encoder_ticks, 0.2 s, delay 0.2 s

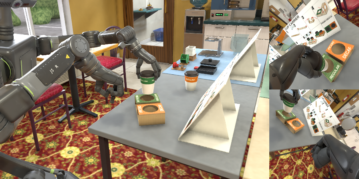R joints 94 68 -65 124 76 -80 40, 469 -251 211, 0 0 -100, 97 25 0, 0, tips 21 44 81, 18 47 124, 6 43 75, -10 40 66, -22 39 60. L joints 97 30 -78 85 68 -69 32, 632 79 167, 1 0 -100, -91 41 -1, 68, tips 16 -7 125, 21 -90 125, 4 -90 125, -12 -86 122, -27 -88 109. Torso joints 182. Base. Camera 505 -986 566, 5 92 -40, 100 -7 -4
3122,2819,1314,3454,2912,1135,2509,0,21,44,81,18,47,124,6,43,75,-10,40,66,-22,39,60,3154,2387,1164,3016,2816,1267,2418,68,16,-7,125,21,-90,125,4,-90,125,-12,-86,122,-27,-88,109,182,0,0,2048

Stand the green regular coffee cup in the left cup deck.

3121,2819,1313,3454,2911,1136,2509,0,21,44,81,17,47,124,6,43,75,-10,40,66,-22,39,60,3152,2377,1164,3020,2818,1269,2423,53,16,-25,124,20,-76,126,4,-82,125,-12,-85,122,-27,-88,109,183,0,0,2048
